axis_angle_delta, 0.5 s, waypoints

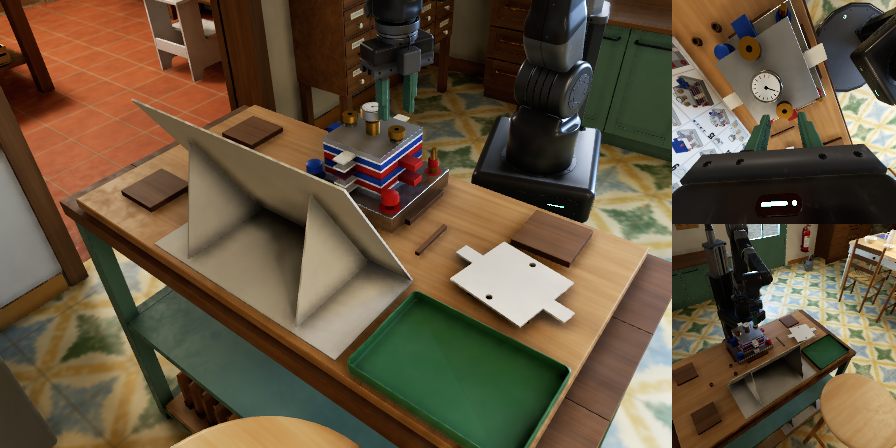R 409 -229 208, 0 0 -100, -77 63 0, 39. Base. Camera 1228 34 645, -71 -34 -62, -39 92 -6

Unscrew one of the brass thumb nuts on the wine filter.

position: 0.0 0.0 -3.9
base: 0.0 0.0 0.0
